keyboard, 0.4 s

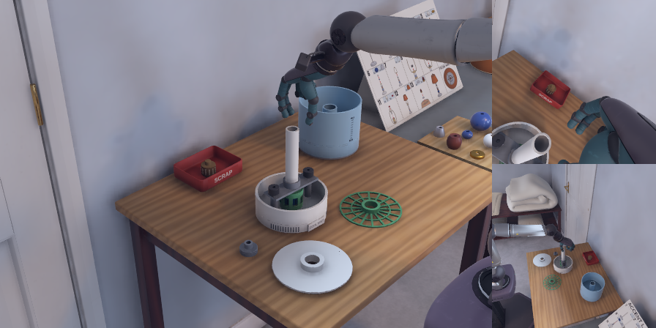R 97 639 1260, 0 100 -1, -69 1 72, 44, tips 15 17 124, 24 76 125, 6 76 125, -10 40 66, -21 39 60. Base. Camera 867, -1 52 86, 100 2 0

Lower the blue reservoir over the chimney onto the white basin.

> d33 f21 w89
